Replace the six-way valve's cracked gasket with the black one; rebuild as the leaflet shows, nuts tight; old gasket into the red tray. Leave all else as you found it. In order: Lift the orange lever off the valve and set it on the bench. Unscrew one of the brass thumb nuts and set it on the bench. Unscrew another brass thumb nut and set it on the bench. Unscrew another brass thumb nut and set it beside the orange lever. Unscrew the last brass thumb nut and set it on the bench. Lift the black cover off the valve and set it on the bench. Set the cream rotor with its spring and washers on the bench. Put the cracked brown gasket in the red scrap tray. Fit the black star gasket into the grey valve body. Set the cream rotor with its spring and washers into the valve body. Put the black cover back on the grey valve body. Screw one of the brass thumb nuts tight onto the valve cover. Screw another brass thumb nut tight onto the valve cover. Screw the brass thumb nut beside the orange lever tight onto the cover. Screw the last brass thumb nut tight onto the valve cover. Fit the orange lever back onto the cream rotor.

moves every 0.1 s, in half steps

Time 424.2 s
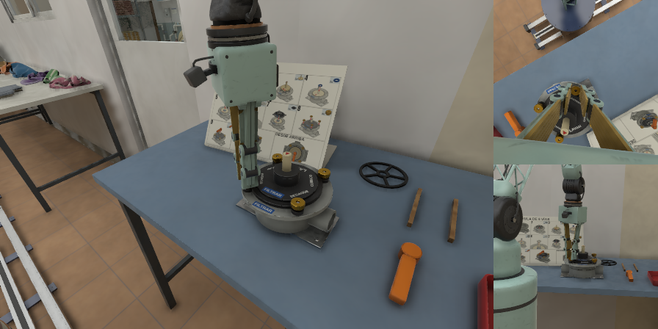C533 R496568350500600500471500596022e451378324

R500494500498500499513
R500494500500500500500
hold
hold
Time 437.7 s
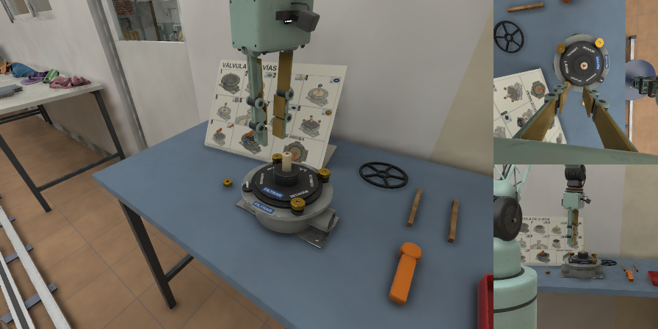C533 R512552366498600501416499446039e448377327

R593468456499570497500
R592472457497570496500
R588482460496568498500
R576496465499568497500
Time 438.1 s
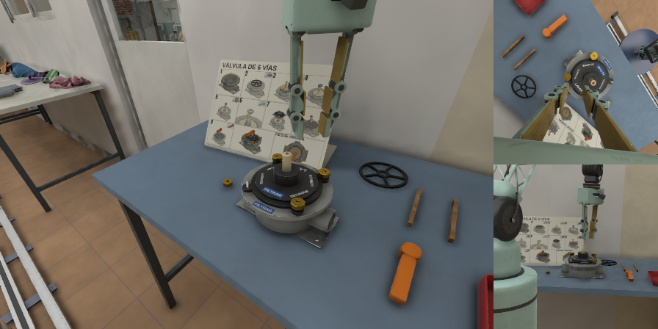C533 R532547358498600501400498497039e456379321

R553518476499568497500
R530538486497568496500
R513564496497568496500
R504578500497568496500
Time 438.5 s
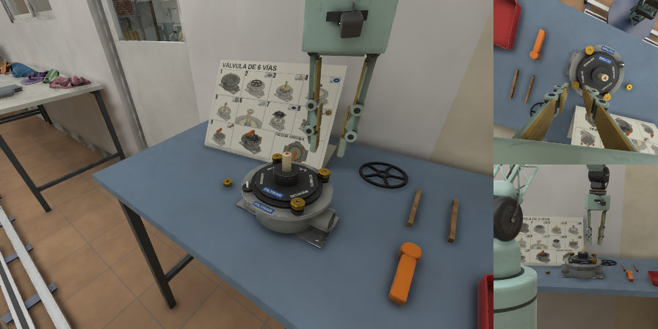C533 R538557355499600500412499547039e464385320

R500572500499566497500
R497556501499560497500
R498540499499544497500
R499526502501526498500
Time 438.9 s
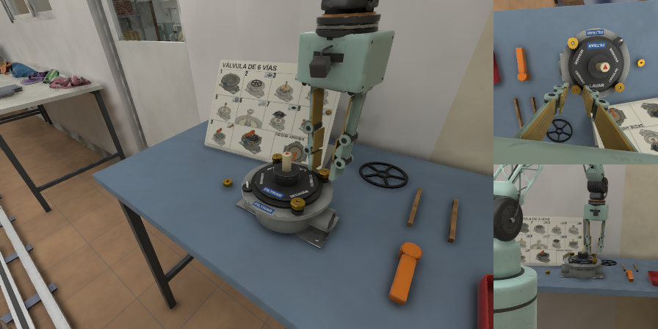C533 R538568355499600500437500578039e470392324

R499514502501512498500
hold
R500500500
hold
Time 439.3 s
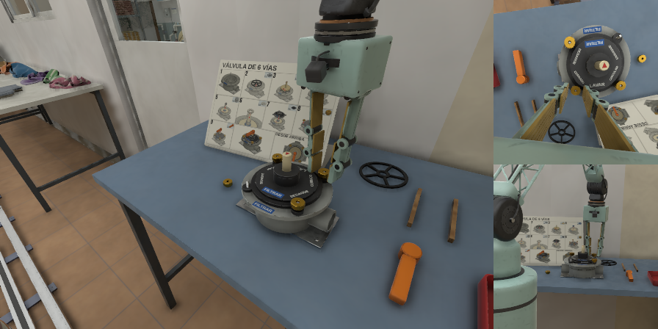C533 R538569355500600500439500580039e470392324

R500500500500500500473
hold
hold
hold
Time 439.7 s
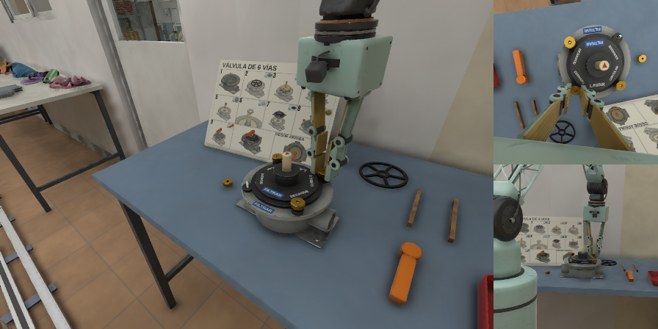C533 R538569355500600500439500580023e470392324

hold
hold
R500500500500498500500
R500500500500486500500
R500500500500470500500
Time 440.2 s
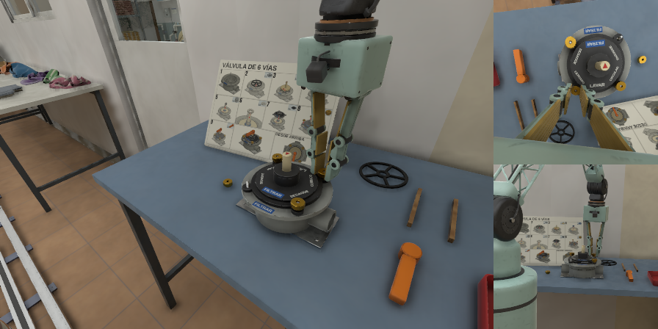C533 R538569355500600500436500577023e470392324

R500500500500446500500
R500500500500428500500
R500500500500420500500
R500500500500418500500
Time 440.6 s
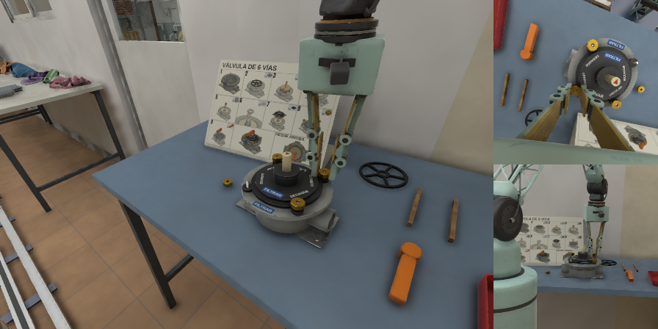C533 R538569355500600500407500537023e470392324

R500498500500418500500
R500498500500420500500
R500498500500420500500
R500498500500418500500
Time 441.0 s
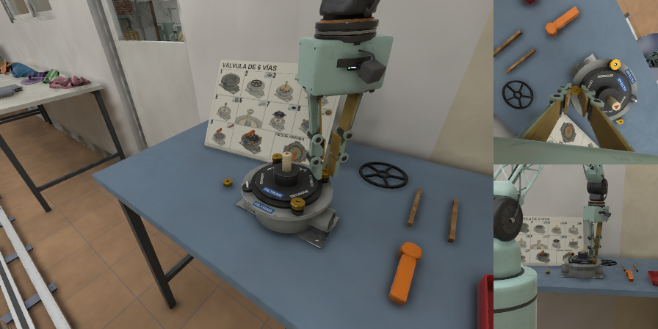C533 R538569355500600500403500476023e470392324

R500498500500418500500
R500498500500418500500
R500498500500418500500
R500498500500418500500
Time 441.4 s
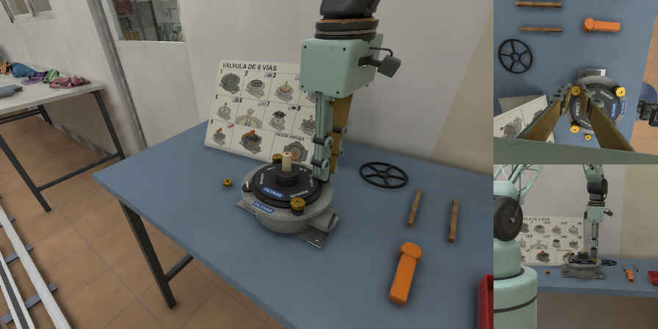C533 R538569355500600500436500424023e470392324

R500498500500418500500
R500498500500420500500
R500498500500420500500
R500498500500418500500
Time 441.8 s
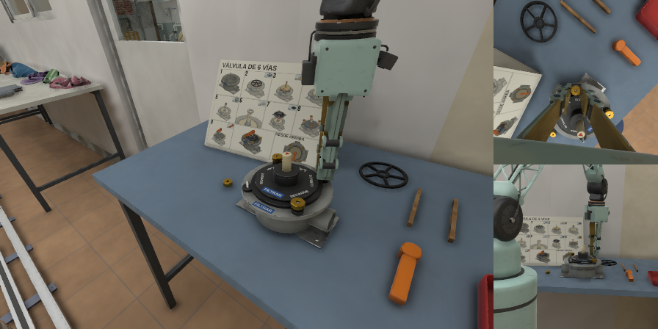C533 R538569355500600500492500400023e470393324

R500498500500418500500
R500496500500420500500
R500496500500420500500
R500496500500418500500
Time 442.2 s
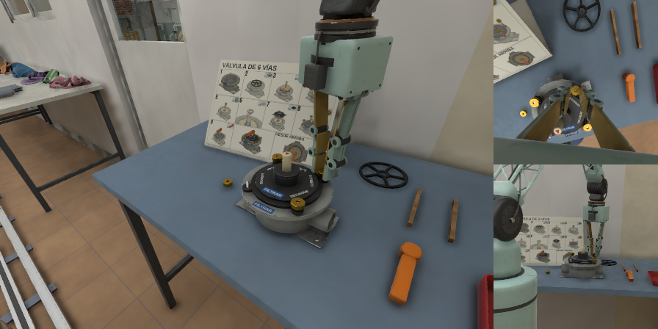C533 R538569355500600500552500415023e470392324

R500496500500418500500
R500496500500420500500
R500496500500420500500
R500496500500418500500
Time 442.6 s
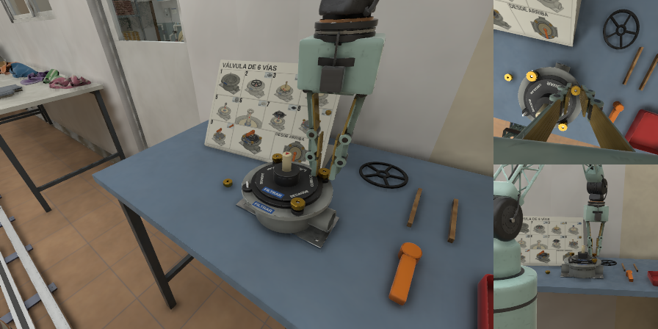C533 R538569355500600500592500461023e470392324

R500496500500418500500
R500496500500418500500
R500496500500420500500
R500496500500422500500
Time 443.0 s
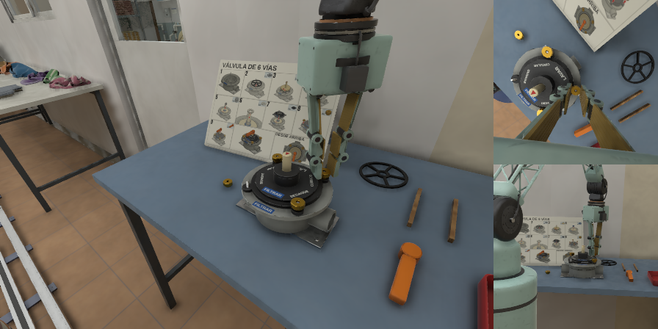C533 R538569355500600500597500522023e470392324

R500496500500422500500
R500496500500422500500
R500494500500422500500
R500494500500422500500
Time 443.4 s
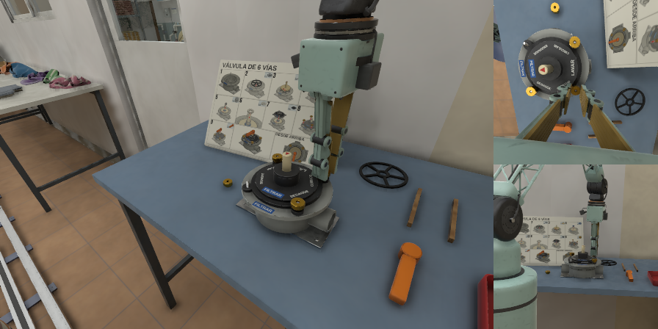C533 R538569355500600500568500573023e470392324

R500494500500422500500
R500494500500422500500
R500494500500420500500
R500494500500422500500
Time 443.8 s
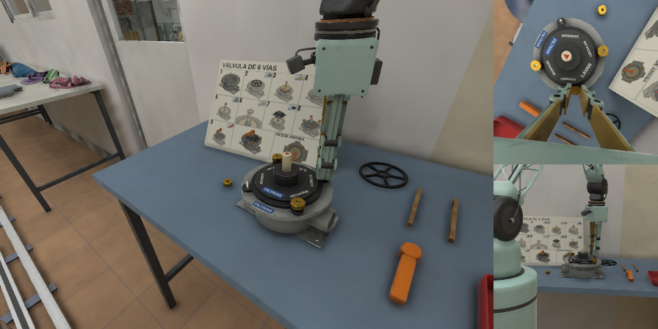C533 R538569355500600500514500599023e470392324

R500494500500438500500
R500494500500458500500
R500494500500478500500
hold
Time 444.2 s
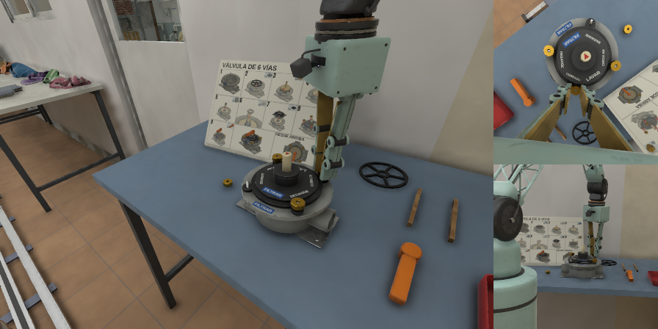C533 R538569355500600500480500598023e470392324

hold
R500494500500500500512
hold
hold
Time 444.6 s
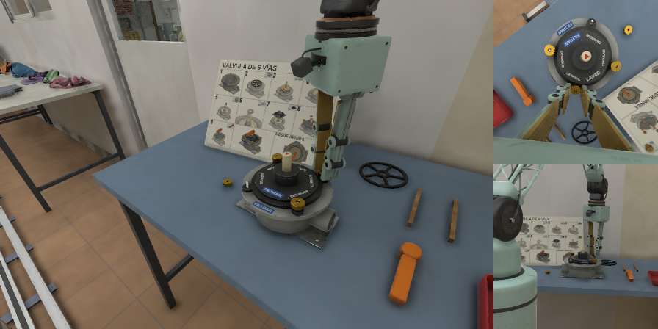C533 R538568355500600500479500598034e470392324

hold
R500502500500502500500
R498500499500514500500
R498500499500528500500
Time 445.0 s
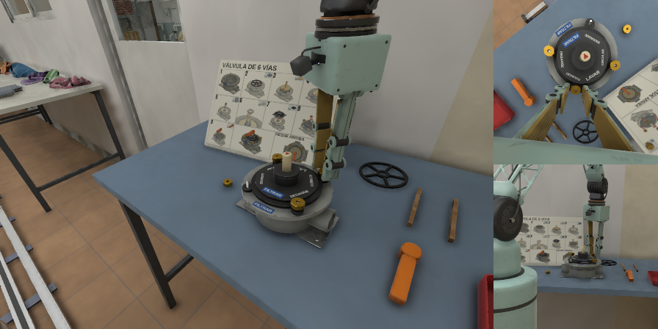C533 R538568355500600500484500599035e470392324

R500502500500548500500
R500502500500568500500
R500500500500578500500
R500500500500580500500
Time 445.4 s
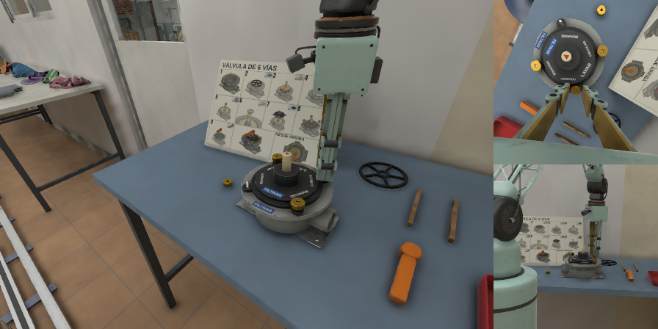C533 R538568355500600500530500595035e470392324

R500500500500580500500
R500500500500578500500
R500500500500578500500
R500500500500580500500
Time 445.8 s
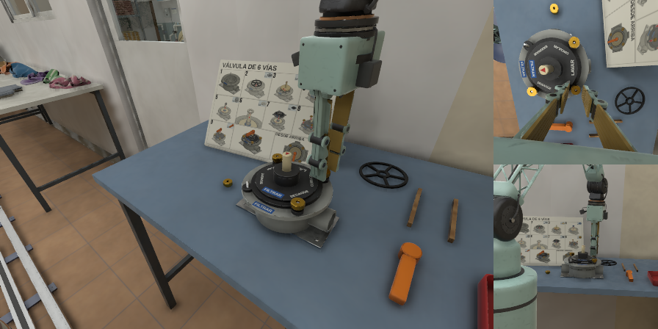C533 R538568355500600500579500561035e470392324

R500502500500580500500
R500500500500578500500
R500500500500578500500
R500500500500580500500
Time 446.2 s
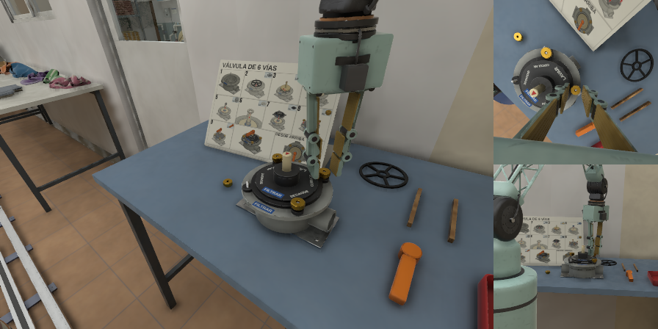C533 R538569355500600500600500505035e470392324

R500500500500578500500
R499502502500578500500
R500500500500580500500
R500500500500580500500
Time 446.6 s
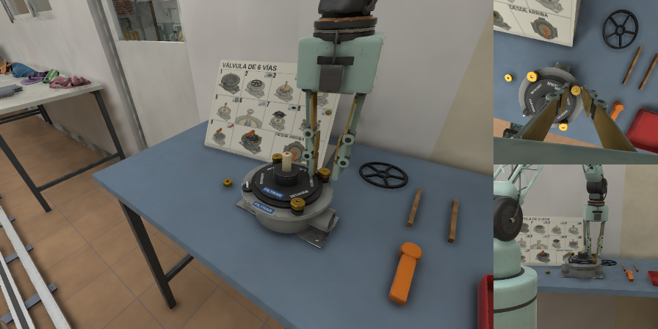C533 R537569355500600500585500447035e470392324

R500500500500578500500
R500500500500578500500
R500500500500578500500
R500500500502578501500
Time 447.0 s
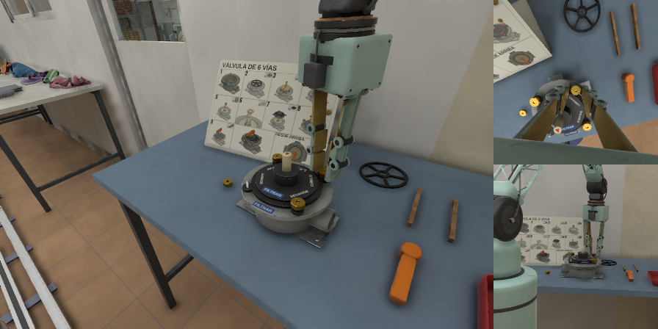C533 R538569355500600500539499408035e470392324

R500502500502580501500
R500500500500580500500
R500500500500578500500
R500500500500578500500
